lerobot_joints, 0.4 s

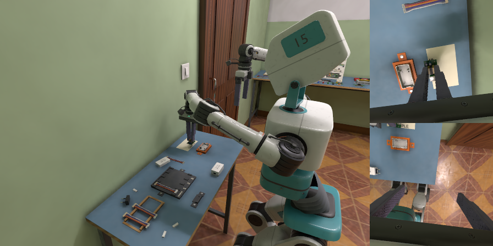R joints 150 43 -110 104 -44 102 -121, 340 -197 270, 0 0 -100, 0 -100 0, 128. L joints 108 -1 -110 55 -64 84 -37, 548 -7 55, 1 0 -100, 100 1 1, 15. Torso joints 224. Base. Camera 27 874 635, 49 -76 -42, -85 -53 -1
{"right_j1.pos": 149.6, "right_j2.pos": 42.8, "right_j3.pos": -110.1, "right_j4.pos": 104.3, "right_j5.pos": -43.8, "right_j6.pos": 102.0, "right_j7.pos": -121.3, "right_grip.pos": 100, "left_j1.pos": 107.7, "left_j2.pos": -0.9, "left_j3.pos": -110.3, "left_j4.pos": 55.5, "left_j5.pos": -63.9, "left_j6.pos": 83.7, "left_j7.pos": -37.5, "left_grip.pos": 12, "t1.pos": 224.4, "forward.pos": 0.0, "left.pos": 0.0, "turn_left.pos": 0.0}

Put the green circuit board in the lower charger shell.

{"right_j1.pos": 149.6, "right_j2.pos": 42.8, "right_j3.pos": -110.0, "right_j4.pos": 104.2, "right_j5.pos": -43.7, "right_j6.pos": 102.1, "right_j7.pos": -121.4, "right_grip.pos": 100, "left_j1.pos": 113.9, "left_j2.pos": 2.0, "left_j3.pos": -110.3, "left_j4.pos": 73.0, "left_j5.pos": -61.1, "left_j6.pos": 79.6, "left_j7.pos": -24.0, "left_grip.pos": 7, "t1.pos": 223.6, "forward.pos": 0.0, "left.pos": -0.1, "turn_left.pos": 0.0}
